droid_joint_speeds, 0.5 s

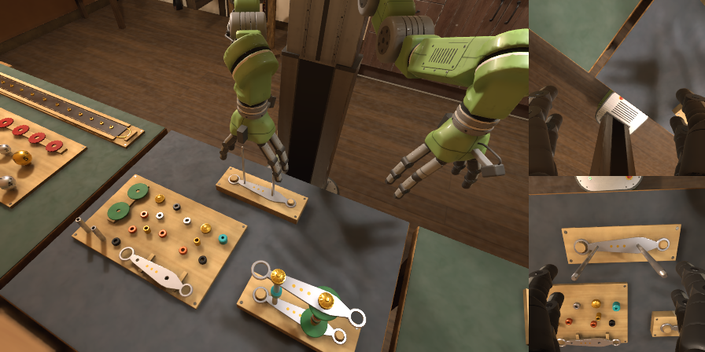R joints -29 0 55 57 121 147 61, 481 27 1021, 0 0 -100, 3 100 0, 126, tips 18 -74 147, 18 74 146, -18 74 147, -18 -74 147. L joints 30 -23 88 51 112 158 -152, 421 395 1081, 0 0 -100, 59 -81 0, 126, tips 18 74 147, 18 -74 147, -18 -74 147, -18 74 147. Torso joints 836. Base. Camera 900 250 1540, -58 -27 -77, -43 90 1

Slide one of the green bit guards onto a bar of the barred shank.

[0.25, -0.49, 0.55, 0.24, -0.32, 0.22, -0.30, 0.17, 0.000, 0.026, -0.001, 0.000, -0.030, 0.000, 0.000, -0.028, 0.000, 0.000, 0.028, 0.001, 0.00, 0.00, 0.00, 0.00, 0.00, 0.00, 0.00, 0.00, 0.000, 0.000, 0.000, 0.000, 0.000, 0.000, 0.000, 0.000, 0.000, 0.000, 0.000, 0.000, 0.000, 0.000, 0.000, 0.000]
